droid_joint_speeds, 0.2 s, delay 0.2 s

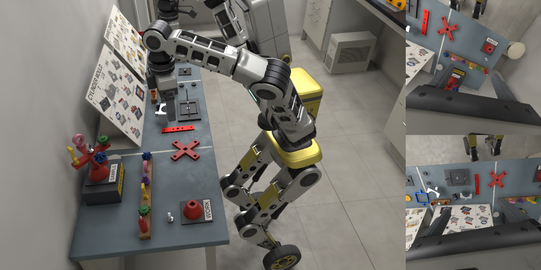R joints 161 30 -126 84 -34 105 -138, 360 -182 362, 0 0 -100, 0 100 0, 110. L joints 153 14 -137 59 -29 107 -150, 440 163 374, 0 0 -100, -4 100 0, 86. Torso joints 337. Base. Camera 511 887 915, -17 -72 -67, -96 26 -4

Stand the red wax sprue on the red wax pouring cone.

[0.00, 0.01, 0.00, 0.01, 0.00, 0.00, 0.00, 0.00, -0.44, 0.36, 0.18, 0.20, -0.51, -0.29, 1.02, 0.68, 0.001, 0.000, 0.000, 0.00]
